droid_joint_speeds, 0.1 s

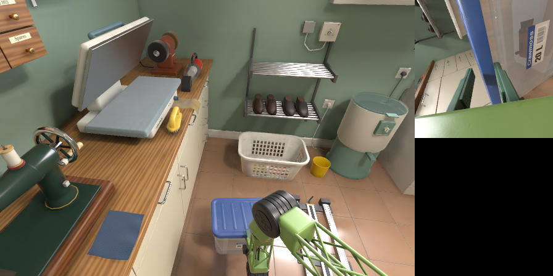R joints -3 93 92 29 -75 -87, 949 -60 277, 84 -42 -34, -31 15 -94, 41. Torso joints 530. Base. Camera 467 447 1473, 71 -37 -61, -46 -89 0

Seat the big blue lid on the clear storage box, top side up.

[0.00, 0.00, 0.00, 0.00, 0.00, 0.00, 0.61, 0.000, 0.000, 0.000, 0.00]
